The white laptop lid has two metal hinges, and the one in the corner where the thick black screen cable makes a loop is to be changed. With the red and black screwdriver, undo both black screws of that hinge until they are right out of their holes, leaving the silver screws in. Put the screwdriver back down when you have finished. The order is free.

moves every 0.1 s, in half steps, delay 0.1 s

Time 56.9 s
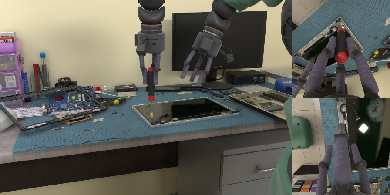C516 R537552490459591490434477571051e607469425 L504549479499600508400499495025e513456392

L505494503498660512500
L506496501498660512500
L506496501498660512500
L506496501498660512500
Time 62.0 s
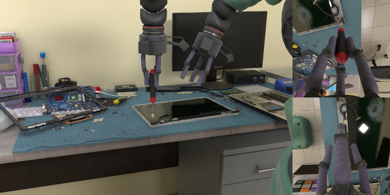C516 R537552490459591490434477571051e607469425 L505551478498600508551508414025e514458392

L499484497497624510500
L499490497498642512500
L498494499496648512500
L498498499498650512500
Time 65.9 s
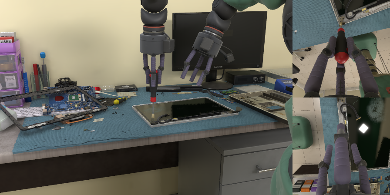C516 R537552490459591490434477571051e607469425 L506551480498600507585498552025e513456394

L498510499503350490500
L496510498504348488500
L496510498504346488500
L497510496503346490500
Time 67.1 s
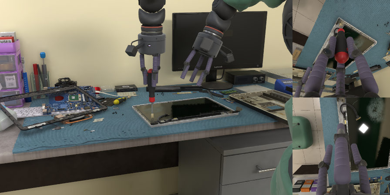C516 R537552490459591490434477571051e607469425 L504551479499600508400498510025e513457393

L504510493503346490500
L503510495501346489500
L503510495501346489500
L503510495501346489500
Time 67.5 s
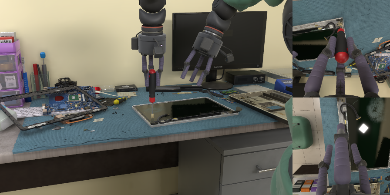C516 R537552490459591490434477571051e607469425 L505551479499600508427504432025e514457393

L505510496503346490500
L505510496503348490500
L505510496503348490500
L504508497501354489500
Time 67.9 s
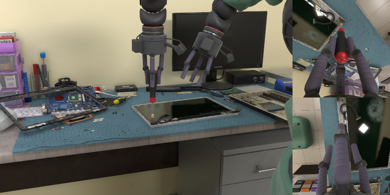C516 R537552490459591490434477571051e607469425 L505551479498600508502508400025e514458392

L504500497502392492500
L502490496499446497500
L501486494499520502500
L498484495498582508500
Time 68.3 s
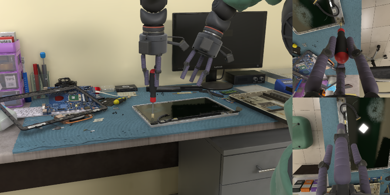C516 R537552490459591490434477571051e607469425 L505550479498600508552508415025e514458392

L498486495499624511500
L499490497499642511500
L498494499498648512500
L498496499496650512500
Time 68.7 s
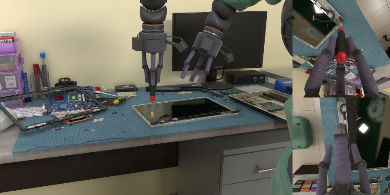C516 R537552490459591490434477571051e607469425 L505549478498600508491508401025e514456391

L498498499496650512500
L497496501498652512500
L499496502498652512500
L499494502498652512500
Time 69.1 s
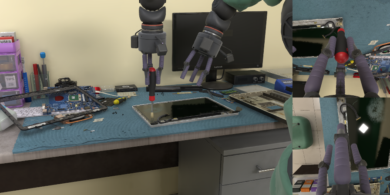C516 R537552490459591490434477571051e607469425 L504549479498600507420503440025e514456392

L502496501498652512500
L502496501498652512500
L502496501498652512500
L504496502496652512500
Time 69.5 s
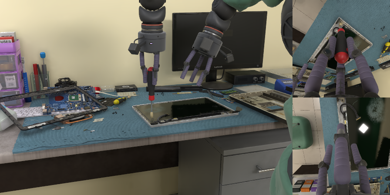C516 R537552490459591490434477571051e607469425 L504549479498600508402496520025e513456392

L504496502496652512500
L504496502496652512500
L504496500499652511500
L505496498499652511500
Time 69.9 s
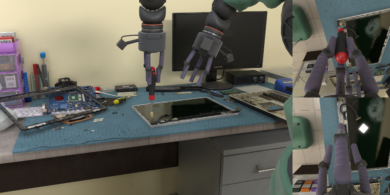C516 R537552490459591490434477571051e607469425 L505549480498600507450493586025e514456393

L505496498499652511500
L506498497498652512500
L506498497498652512500
L506498497498652512500
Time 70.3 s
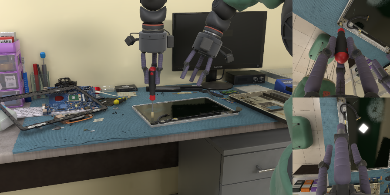C516 R537552490459591490434477571051e607469425 L505549480498600508531493595025e513456393

L505498496498652512500
L505498496497644510500
L503498495498604508500
L502498496498560504500
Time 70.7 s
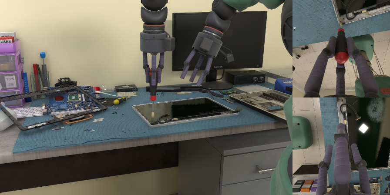C516 R537552490459591490434477571051e607469425 L506549479498600508590498543025e514455393

hold
L501496498
hold
hold
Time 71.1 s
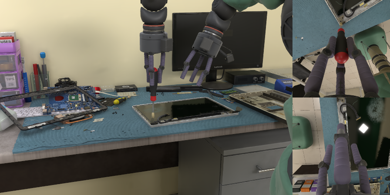C516 R537552490459591490434477571051e607469425 L506549479499600507596499526025e513455393

hold
L503498499
hold
L503500499
L501502498
L501508498
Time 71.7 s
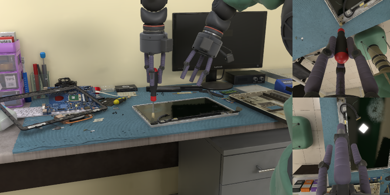C516 R537552490459591490434477571051e607469425 L506550480499600507596499526025e513455394

L501512498502494501500
L500510500501454498500
L500510500503410495500
L497510501502374492500
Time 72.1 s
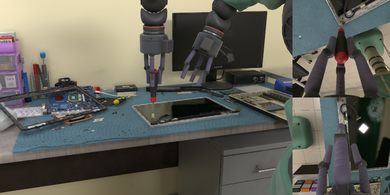C516 R537552490459591490434477571051e607469425 L506550480498600507593499538025e513456394

L497510501503358490500
L496510498503350490500
L496510498503348490500
L497510496503348490500
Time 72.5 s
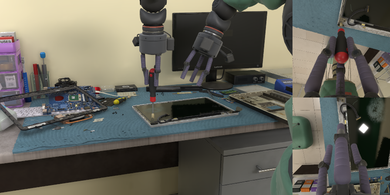C516 R537552490459591490434477571051e607469425 L505550480499600507541494591025e514457394

L497510496503348490500
L497510494503348490500
L497510494503348490500
L497510494503348490500
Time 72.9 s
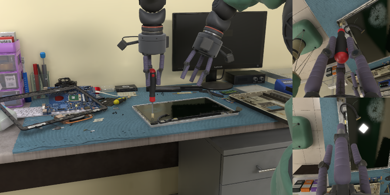C516 R537552490459591490434477571051e607469425 L505550480499600508460493591025e513457394

L499510493503348490500
L499510493503348490500
L501510494503348490500
L501510494501348489500
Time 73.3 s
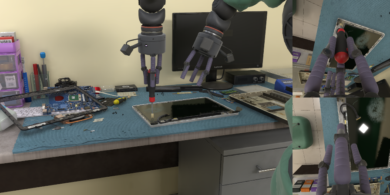C516 R537552490459591490434477571051e607469425 L504551479499600508405496532025e513457393

L501510494501348489500
L504512493501346489500
L504512493501346489500
L504512493501348489500
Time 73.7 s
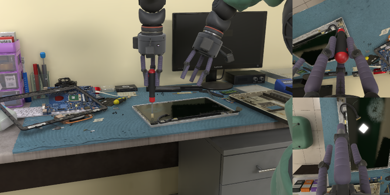C516 R537552490459591490434477571051e607469425 L505551479499600508413503451025e513457393

L505512496501348489500
L505512496501348489500
L506512497501348489500
L506512497501348489500
